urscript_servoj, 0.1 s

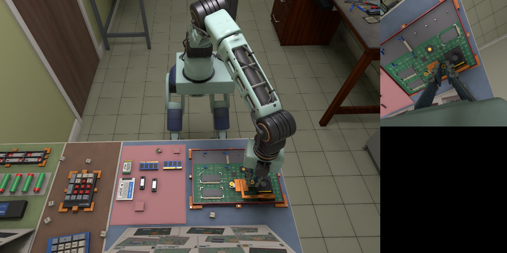R joints -1 38 22 76 -14 68 -142, 588 149 909, 0 0 -100, 24 97 0, 12. Torso joints 246. Base. Camera 922 -45 1648, -60 0 -80, 2 100 -2
servoj([-0.0160, 0.6605, 0.3882, 1.3307, -0.2494, 1.1938, -2.4807])
rq_move(232)
set_torso([0.246])
set_base([0.000, 0.000, 0.0000])

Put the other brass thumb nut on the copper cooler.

servoj([-0.0142, 0.6622, 0.3875, 1.3367, -0.2503, 1.1863, -2.4813])
rq_move(243)
